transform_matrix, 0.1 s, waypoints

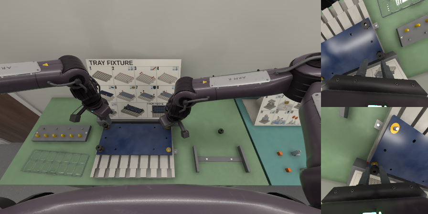R 440 -39 95, 21 12 -97, -50 87 0, 27. L 439 258 137, -1 0 -100, 50 87 -1, 38. Base. Head 0 54. Camera 129 1 671, 58 0 -81, 0 -100 0
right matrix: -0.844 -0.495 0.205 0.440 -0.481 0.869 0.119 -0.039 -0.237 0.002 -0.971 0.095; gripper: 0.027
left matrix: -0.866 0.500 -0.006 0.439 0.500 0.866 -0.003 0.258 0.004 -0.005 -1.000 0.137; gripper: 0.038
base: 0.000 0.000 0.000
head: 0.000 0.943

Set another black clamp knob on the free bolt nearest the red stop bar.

right matrix: -0.844 -0.494 0.207 0.440 -0.481 0.869 0.112 -0.039 -0.236 -0.005 -0.972 0.092; gripper: 0.000
left matrix: -0.861 0.509 -0.004 0.440 0.509 0.861 0.001 0.258 0.004 -0.001 -1.000 0.136
base: 0.000 0.000 -0.001
head: -0.003 0.942
